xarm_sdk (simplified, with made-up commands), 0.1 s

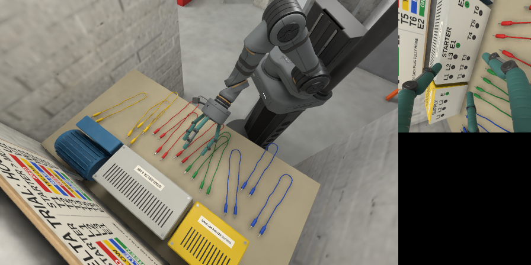R 533 254 169, 70 48 -53, 27 -86 -43, 100. Base. Camera 586 518 831, -13 -43 -90, -97 25 3
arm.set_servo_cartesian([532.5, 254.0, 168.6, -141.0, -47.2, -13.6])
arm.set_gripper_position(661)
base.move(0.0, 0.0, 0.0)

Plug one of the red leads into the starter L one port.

arm.set_servo_cartesian([532.2, 254.7, 148.0, -141.8, -46.8, -13.0])
arm.set_gripper_position(426)
base.move(-0.1, 0.0, 0.0)
